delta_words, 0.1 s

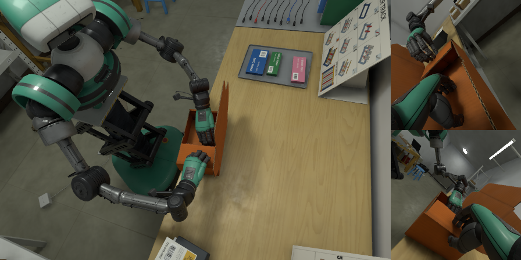R -113 803 332, 21 86 46, 18 -50 85, 28, tips 15 25 124, 21 69 125, 4 68 125, -12 69 122, -28 71 109. L -86 873 494, 15 99 -3, 10 2 99, 62, tips 8 -11 124, 18 -89 125, 4 -86 125, -12 -87 122, -28 -89 109. Base. Camera 889, -13 85 51, 99 15 0

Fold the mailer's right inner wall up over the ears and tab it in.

R right 8 down 21 away 1 tipnear 11 tipleft 3 close 1t500500500i500499500m500500500l500500500 L left 2 down 17 away 4 tipaway 1 tipleft 1 open 1t506503501i503503500m500500500r500500500l500501500 B500500500
